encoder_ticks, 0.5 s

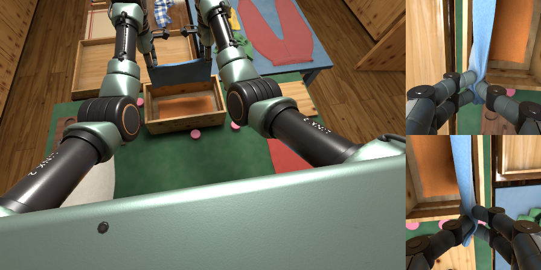R joints 53 -15 55 -10 -103 9, 664 -105 247, 8 0 -100, 100 0 8, 0, tips 0 -9 146, 12 6 147, -12 6 147. L joints 53 -16 54 -10 -103 9, 662 95 247, 8 0 -100, -100 0 -8, 0, tips 0 11 146, 12 -4 147, -12 -5 147. Torso joints 807. Base. Camera 115 -9 769, 41 -6 -91, -15 -99 0
2646,1882,2669,1934,878,2146,0,0,-9,146,12,6,147,-12,6,147,2647,1872,2661,1929,882,2151,0,0,11,146,12,-4,147,-12,-5,147,807,0,0,2048

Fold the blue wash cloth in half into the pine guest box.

2602,1881,2639,1924,979,2146,0,0,15,133,12,-13,138,-12,-11,137,2595,1880,2650,1924,974,2154,0,0,-12,133,12,13,138,-12,12,138,807,0,0,2048
